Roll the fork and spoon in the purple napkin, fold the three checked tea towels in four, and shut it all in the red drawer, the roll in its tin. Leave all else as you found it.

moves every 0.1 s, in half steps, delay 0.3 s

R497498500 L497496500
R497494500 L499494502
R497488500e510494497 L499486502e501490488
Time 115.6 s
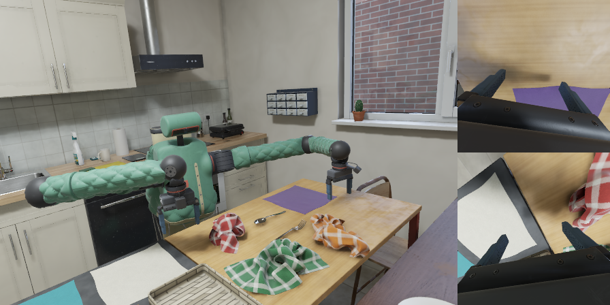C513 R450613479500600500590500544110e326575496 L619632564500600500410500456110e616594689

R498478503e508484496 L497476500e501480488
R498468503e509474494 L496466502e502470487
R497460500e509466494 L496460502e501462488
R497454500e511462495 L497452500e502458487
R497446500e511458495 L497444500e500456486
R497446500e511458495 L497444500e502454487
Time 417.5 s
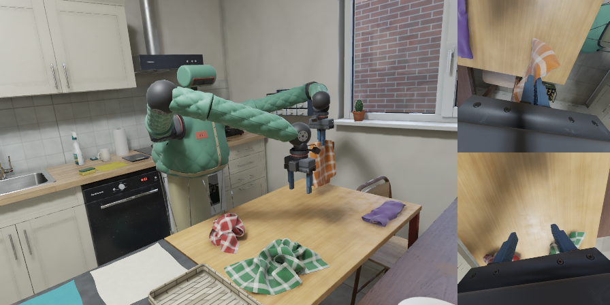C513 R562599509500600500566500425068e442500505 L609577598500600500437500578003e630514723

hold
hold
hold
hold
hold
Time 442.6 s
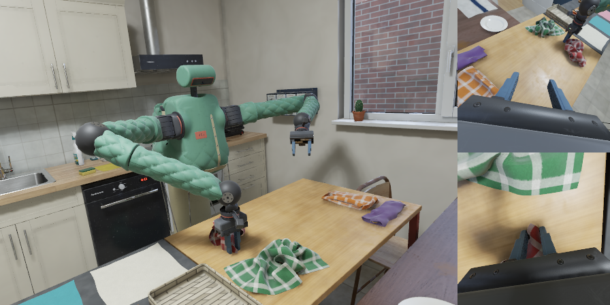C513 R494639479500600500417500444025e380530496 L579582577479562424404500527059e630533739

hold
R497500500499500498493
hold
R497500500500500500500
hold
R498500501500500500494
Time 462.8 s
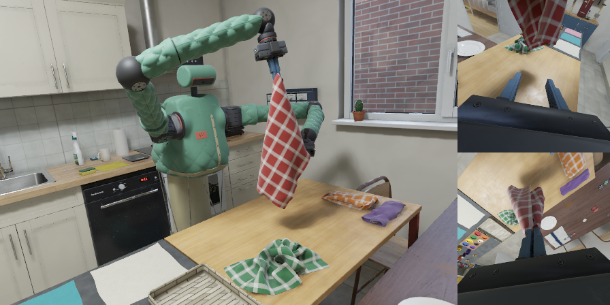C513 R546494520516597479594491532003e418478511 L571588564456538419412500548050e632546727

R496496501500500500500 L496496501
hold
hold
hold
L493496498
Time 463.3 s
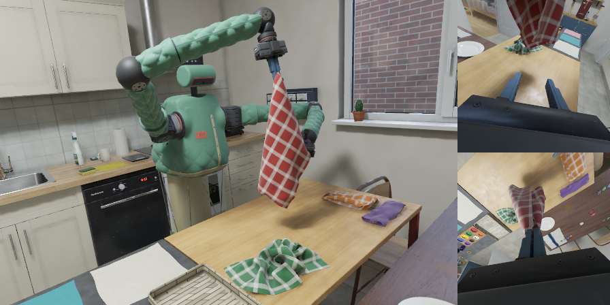C513 R546494520517597480593492537003e418478510 L571589563455538419412500548050e632546727

hold
hold
hold
R496498501
hold
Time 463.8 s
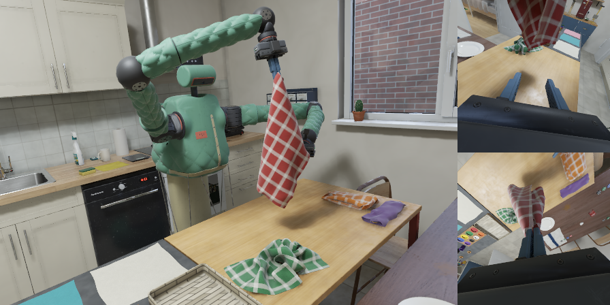C513 R546494520516597480593492537003e418478511 L571588563455538419412500548050e632546727

hold
hold
hold
hold
hold
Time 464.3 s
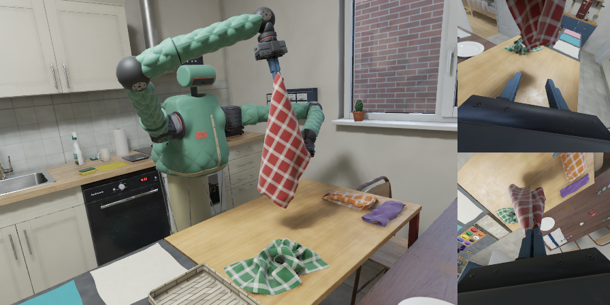C513 R546494520516597480593492537003e418478510 L571588563455538419412500548050e632546727

hold
hold
hold
hold
hold
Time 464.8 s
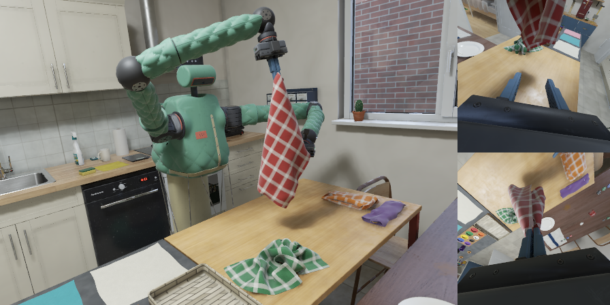C513 R546494520516597480593492537003e418478510 L571588563455538419412500548050e632546727

hold
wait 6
L491496489498502501500
L489494478496504501500
L486494469494508502500e504536459
L483492462494508502497e504542454
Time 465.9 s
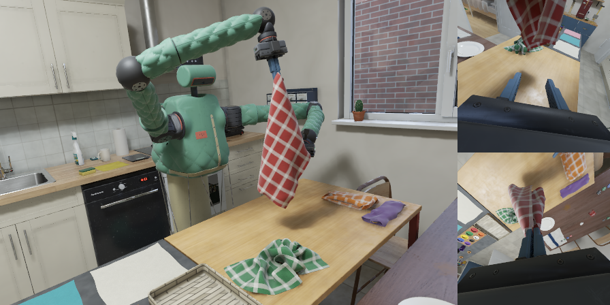C513 R546494520516597480593492537003e418478510 L571588563455538419412500548050e632546727

L480492453494510505500e502562445
L478492445492512507500e499578435
L478490439490514506500e496580432
L478490439490514506500e491582426
L480490441490512506500e488580428
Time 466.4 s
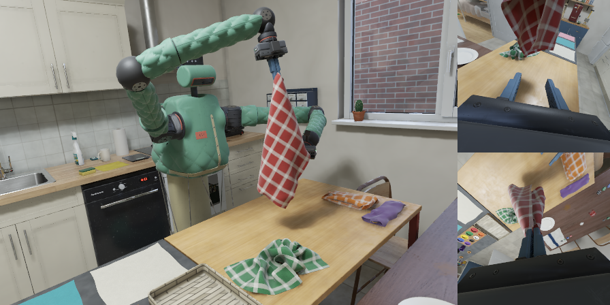C513 R546494520516597480593492537003e418478510 L567587554448533421416500554047e633554718

L477490440490512506500e485578428
L473494451491510505500e484560434
L468496464494506502497
L465498469497506503500
L465500469497506503500
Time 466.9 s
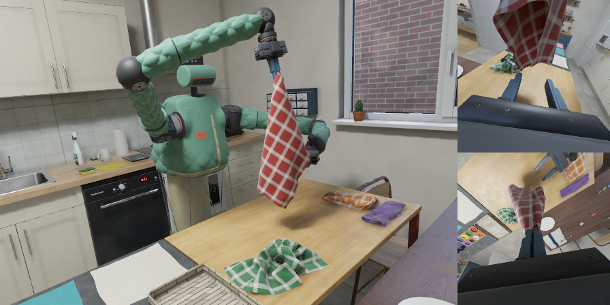C513 R546494520516597480593492537003e418478511 L563586539438523425423500564047e631573700

L467500468495506504500
L468498470495504504500
L473500476497504503500e487524458
L474498480498504501500e490518464
L481496485498502501500e489520470
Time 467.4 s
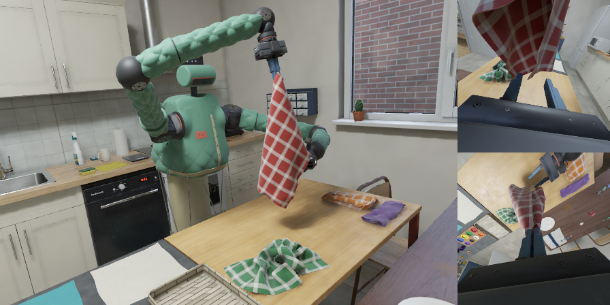C513 R546494520516597480593492537003e418478511 L555586529432518429428500569044e628581689

L485498489498502501500
hold
hold
hold
hold
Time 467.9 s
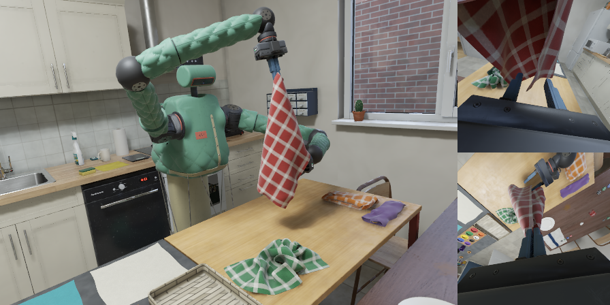C513 R546494520516597480593492537003e418478511 L549586523429514431430500572044e626584682

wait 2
L498498501
hold
L498496501
hold
L497496500500500500460
L497498500500500500460
L498498501499500498460
